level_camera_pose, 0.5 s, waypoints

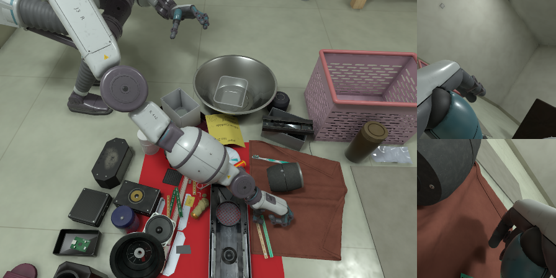R 235 972 306, 8 94 -33, 98 -13 -13, 38, tips 22 18 143, 22 98 145, 8 55 92. L -85 643 1015, 7 16 -98, -92 40 0, 119, tips 21 13 152, 30 -130 154, 6 -130 154. Camera 992, 0 82 57, 100 0 0
R559743326508594467598487487038t500500500i500500500m500500500 L479661504507516402408540500119t500500500i500500500m500500500

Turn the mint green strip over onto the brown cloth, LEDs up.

R559744326508594467598487487038t500501501m500500501
